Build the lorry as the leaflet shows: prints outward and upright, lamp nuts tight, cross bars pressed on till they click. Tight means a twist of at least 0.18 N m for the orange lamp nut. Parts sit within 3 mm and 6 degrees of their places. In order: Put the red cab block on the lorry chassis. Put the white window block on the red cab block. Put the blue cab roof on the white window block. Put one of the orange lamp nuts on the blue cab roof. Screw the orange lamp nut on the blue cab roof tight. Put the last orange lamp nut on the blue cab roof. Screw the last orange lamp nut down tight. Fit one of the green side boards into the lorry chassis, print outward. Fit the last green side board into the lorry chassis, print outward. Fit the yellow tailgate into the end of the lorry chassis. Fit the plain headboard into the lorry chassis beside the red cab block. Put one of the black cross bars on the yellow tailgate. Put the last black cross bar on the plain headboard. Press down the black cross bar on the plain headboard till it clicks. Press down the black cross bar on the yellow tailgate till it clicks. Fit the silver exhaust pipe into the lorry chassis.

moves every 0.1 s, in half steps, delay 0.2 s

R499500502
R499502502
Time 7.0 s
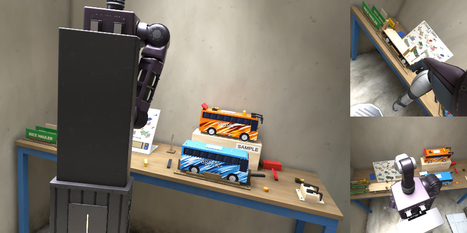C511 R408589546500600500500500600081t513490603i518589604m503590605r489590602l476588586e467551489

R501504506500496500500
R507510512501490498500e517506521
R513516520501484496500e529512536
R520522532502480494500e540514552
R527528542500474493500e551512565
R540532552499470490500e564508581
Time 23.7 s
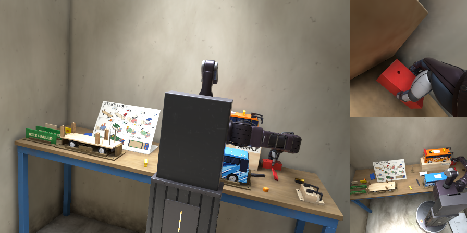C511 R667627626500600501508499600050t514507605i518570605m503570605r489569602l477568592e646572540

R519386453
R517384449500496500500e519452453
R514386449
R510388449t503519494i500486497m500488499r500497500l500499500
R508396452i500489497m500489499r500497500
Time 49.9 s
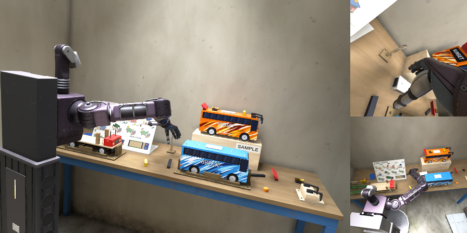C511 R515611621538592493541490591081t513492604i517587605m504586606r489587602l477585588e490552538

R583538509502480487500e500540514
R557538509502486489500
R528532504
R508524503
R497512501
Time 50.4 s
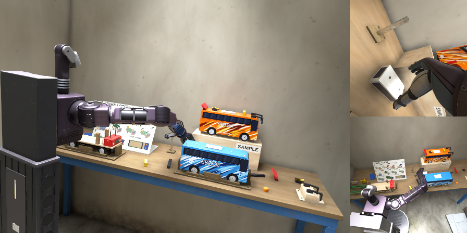C511 R537622623550586500522487597081t513492604i517587605m504586606r489587602l477585588e490560542

hold
hold
R497498501500498500500
hold
hold
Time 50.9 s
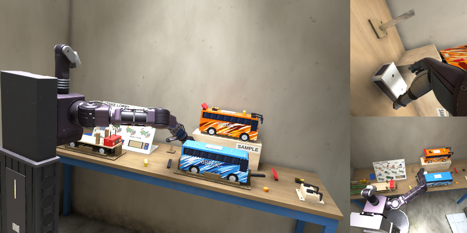C511 R537624623550586501522486597081t513492604i517587605m504586606r489587602l477585588e490562542

hold
R497510498
R495524497502500501500
R495540497
R497546498
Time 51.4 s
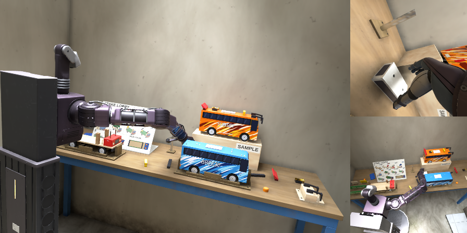C511 R537626623550587501522486597081t513492604i517587605m504586606r489587602l477585588e490563542

R497540498
R498526499
R498510499
R496504499501498498500
hold
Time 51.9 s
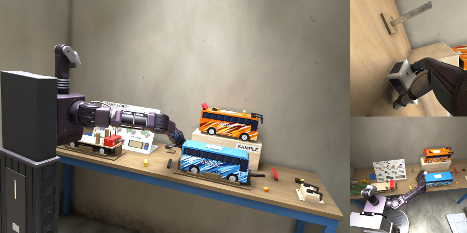C511 R537635623550587502522486597081t513492604i517587605m504586606r489587602l477585588e489568544

Rt500507501i500494501m500496500r500495500l500496502
hold
Rt500506500i500494500m500496500l500496502
Rt500503500i500502500m500496500r500495500l500496502
Rt500503500m500496500r500495500l500496502
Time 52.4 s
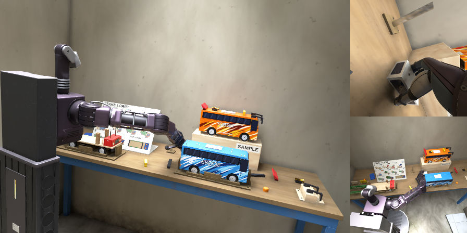C511 R537635623550586502521485597071t513499605i517581606m504583606r489582602l477581589e490569543

Rt500504500m500496500r500495500l500496502
Rm500495500r500495500l500496501
Rt500503500i500501500m500495500r500495500l500495501
Rt500504500m500495500r500495500l500496500
R498498499i500501500m500495500r500495500l499498499
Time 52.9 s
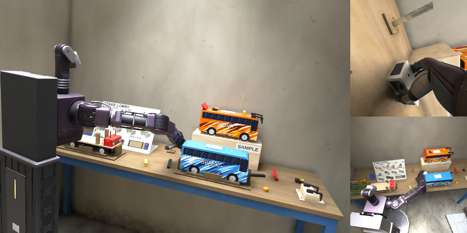C511 R537635623550586502521485597064t513503605i518585606m504575606r489575602l478571593e490569543

Rt500503500i500502500m500495500r500495500l499501499
Rt500499500m500498500r501500500
Rt500510499i500496501m500498499r500503500l500507499
Rt501523497i500490502m500496499r500504500
Rt502532494i500485502m500493498r500502500
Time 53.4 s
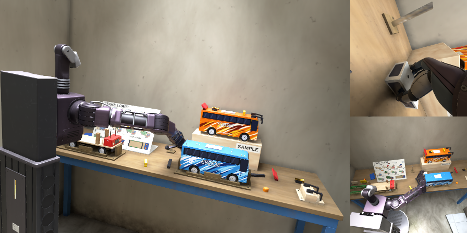C511 R537635623550586502521485597059t513507605i517583606m504573605r489574602l477574592e490569543

Rt501528495m500489498r500497500
Rt502529494i500488501m500487498l500498500
Rt502530494i500489501r500496500
Rt502531493i500490500r500496500
Ri500491500
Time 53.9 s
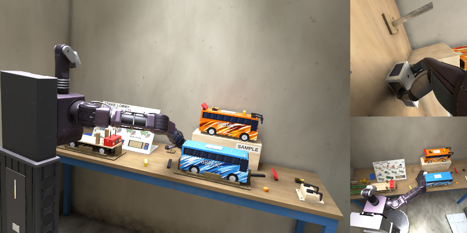C511 R537635623550587502521485597054t513508605i517577607m504572605r489573602l478572592e490569543

R498494499
R496486499
R493476500500500500500
R490464501
R492464502
R493472500
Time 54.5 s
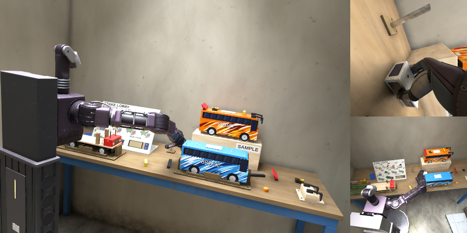C511 R536632623550587502521486597054t513508605i517577607m504572605r489572602l478572593e490566542

R494484501
hold
R497496501
hold
hold
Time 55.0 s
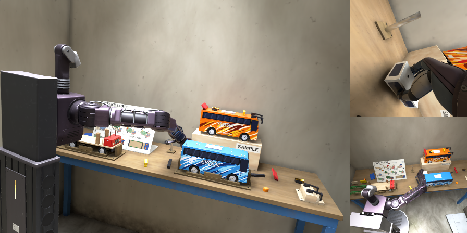C511 R535627623550587502521486597054t513508605i517577607m504572605r489572602l477572592e490564542

hold
R485492497500496500500
R467484495499492502500
R436472491499482504500
R411464489499474509500
R391456488499468509500e505460456
R383452488497464508500e503460459
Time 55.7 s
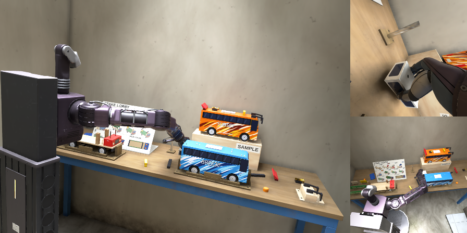C511 R527624623548588506513486598054t513508605i517577607m504572605r489572602l477573592e492561535

R379448487496460507500
R377448486496456507500
R378448485496454507500i500492500m500490499r501497500
R378448485497452505500e500486471
R380446483498450503500e499488480
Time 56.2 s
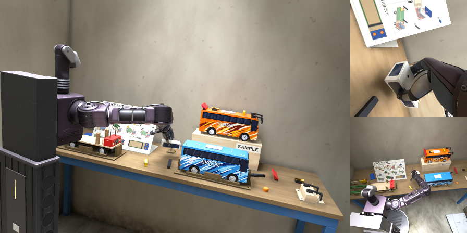C511 R498612620538591518481489597054t513508605i517577607m504572605r489572602l477573592e492553526

R380446483499448502500e498482484
R380446483500448500500e496472495
R380450483501448498500
R378450482501448498500
R378452482503448499500
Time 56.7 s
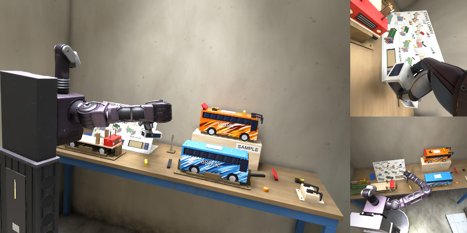C511 R465598616526591533438489578054t513508605i517577607m504572606r490572602l477573592e491548523

R380456483504450498500
R378460482504452498500
R378466482506454499500e487468544
R384476483506456499500
R403496487506464499500
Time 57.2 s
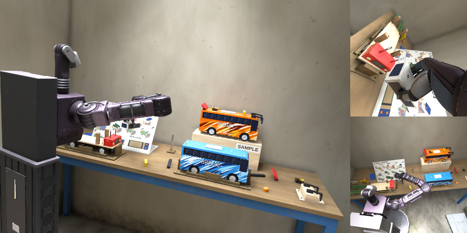C511 R438588613513590543413489549054t513508605i517577607m504572606r490572602l477573592e489541531

R428516489504474501500
R460524495
R485524497
R496514499
hold
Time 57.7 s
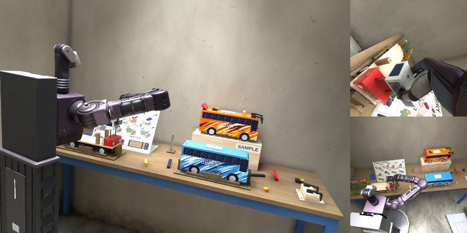C511 R420590611503588548405488528054t513508605i517577607m504572606r490572602l477573592e488540540

R497500501500498500500
Ri500493500r500498500
hold
hold
R500504500503502499500
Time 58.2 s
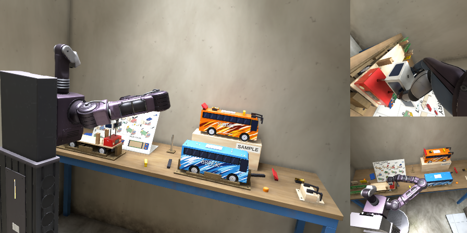C511 R420591611503588548404488527054t513508605i517578607m504572606r489572602l477573592e488541540

R500508500506502499500
R500510500
R499506502
R498504503
R496504502
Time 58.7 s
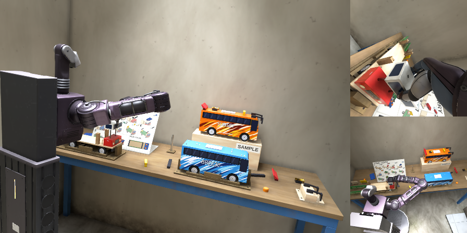C511 R420592611503587550405488527054t513508605i517578607m504572606r489572602l477573592e488542540

R497506501
R497506501
R497508501
R497506501
hold
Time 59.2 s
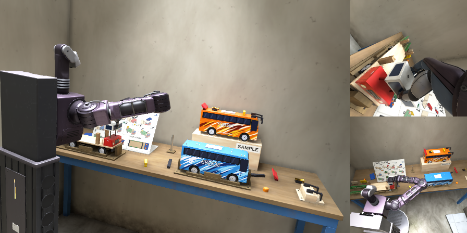C511 R420594611503587550405488527054t513508605i517578607m504572606r489572602l477573592e488543541

hold
hold
R498508499
R498520499
R498536499
R497544501502500501500
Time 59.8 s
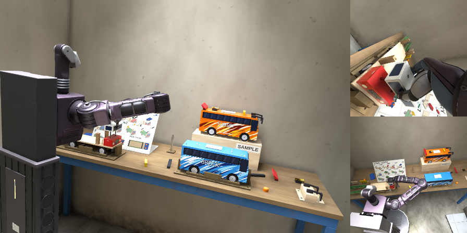C511 R420596611503587550405488527054t513508605i517578607m504572606r489572602l477573592e488544541

R496544499
R498534499e502522504
R498524499e501512503
R497516501
R497508501t500531493i500494500
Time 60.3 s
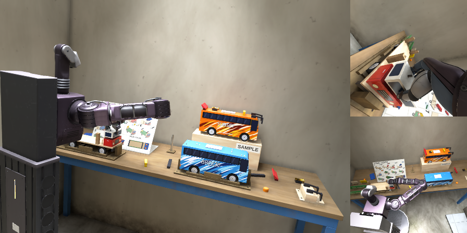C511 R420606611503586550405487527054t513508605i517578607m504572606r489572602l477573592e489551543

hold
hold
Rt500524496i500495500m500492499r500498500
Rt500508500i500498501m500497500r500499500l500501500
Rt500499500i500501500m500501500r500501500
Rt500497500i500502500m500503500r500503500l500503499
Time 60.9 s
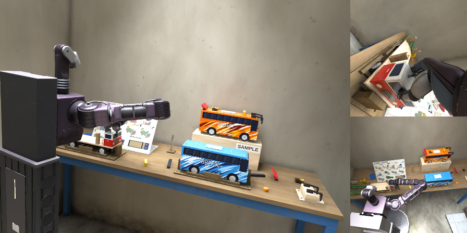C511 R420607611503586550405487527056t513507605i517578607m504573606r489572602l477573592e489551543

Rt500495500m500505500r500505500l500505498
Rt500488499i500506499m500508500r500509500l500506498
Rt500491499i500509497m500506499r500507500l499506498
Rt500495499i500509497r500504500l499505498
hold
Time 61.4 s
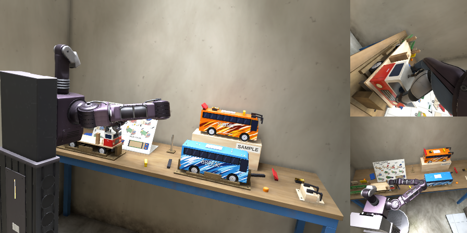C511 R420607611503586550405487527072t513497604i517583606m504580606r489581602l477579590e489552543

R497490501t500501500i500502499
R497478501i500497501
R496460499i500494501
R497446498i500493501
R498442499
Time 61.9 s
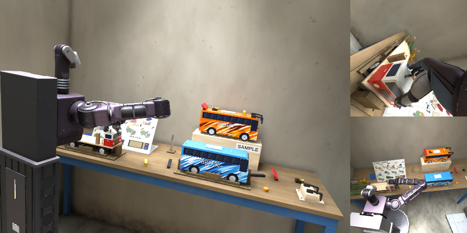C511 R420603611503586550405487527074t513497604i517586605m504581605r489582602l477580590e489548542

R498450499
R497464501
R497478501
R497490501
R497496501
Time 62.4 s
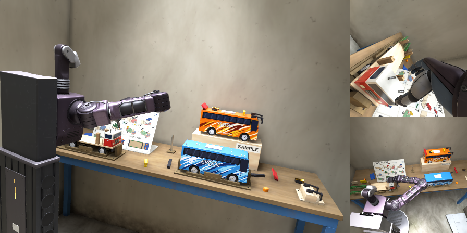C511 R420592611503586550405487527071t513497604i517581605m504581605r489582602l477580590e488541540

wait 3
Rm500499500
Rt500498500i499502500m500490499r500494500l501500500
Rt500495500i497505500m500466486r501471493l502484503
Rt500493500i496507499m501460470r502455474l505460494
Rt500494499m502468460r502461459l505453472
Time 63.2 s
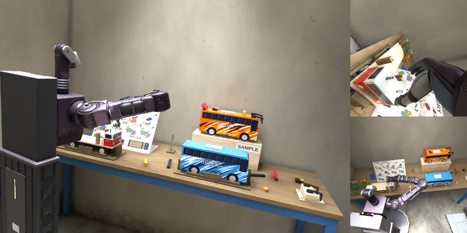C511 R420591611503586550405487527068t513495604i516584605m503569603r489572602l478577591e488541540

Rr501480462l503470460
Rm501496486r501495480l501490469
Rm500499496l500501486
Rr501500498l500501495
Rr500500496l500501496
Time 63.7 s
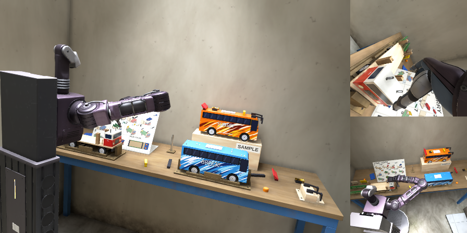C511 R420591611503586550405487527060t512490603i513588604m505536563r492533559l482533553e488541540

hold
Rr500500498
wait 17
R498500506498506499500t500506502i499498501
R500498514496514499500t500512503i499492502m500500498r500500499l501500499e494488513
R501496527492528502500t500506502i500497501m500500499r500501500l501500500e488484526
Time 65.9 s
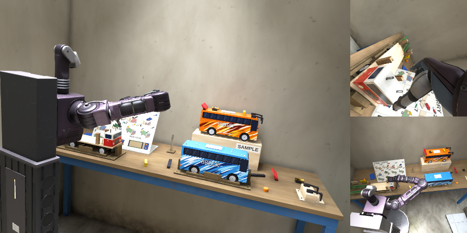C511 R420591611504586550405487528059t512490603i513588604m505536563r492533555l482533550e488541540

R504494538488540504500t500499500m500501500
R507492548487550506500m500500501
R507490550486554507500t500497499
R509490552487556508500
R509490552487556508500
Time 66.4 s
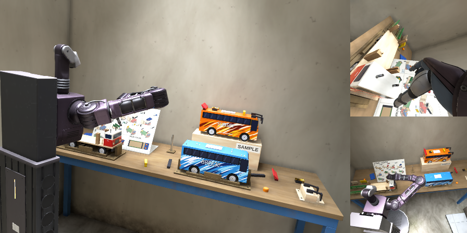C511 R423590622516592535424489564054t513494604i513585605m505537562r492534556l483533550e484538549

R509490552488554511500
R510490550490552512500
R507490543493544510500
R507492533494536508500e479488529
R503494524497526505500
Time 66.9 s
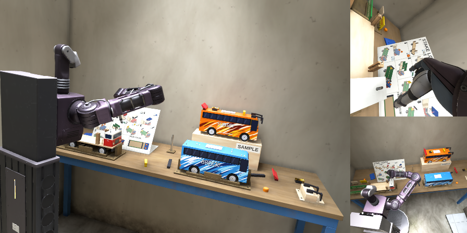C511 R425588632519596520457490590055t513493604i513585605m505537562r492534556l483533550e478536560

R503496514498516503500
R498498506
R499498502500502500500
hold
hold
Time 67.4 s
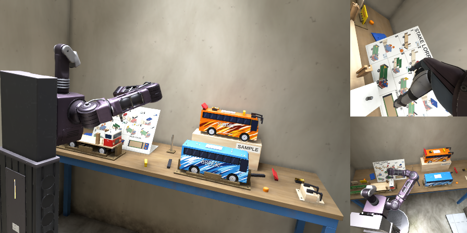C511 R427587636518597515469491595055t513493604i513585605m505537562r492534556l483533550e476535563

hold
B500504502
B501514508
B503528516
R491500503 B504543525
B504554532
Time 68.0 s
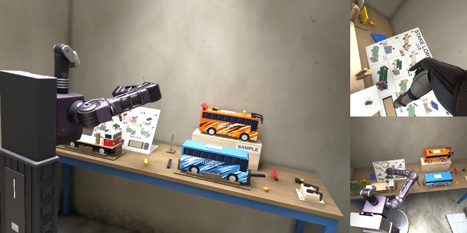C511 R421587639518597516467491594055t513493604i513585605m505537562r492534556l483533550e471535569

B505561536
B505564537
B505561535
B504555532
B503545527
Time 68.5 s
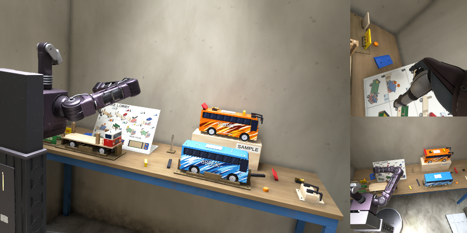C511 R379587661516597517456491589055t513493604i513585605m505537562r492534556l483533550e439535596

B502532519
B502517511
hold
hold
hold
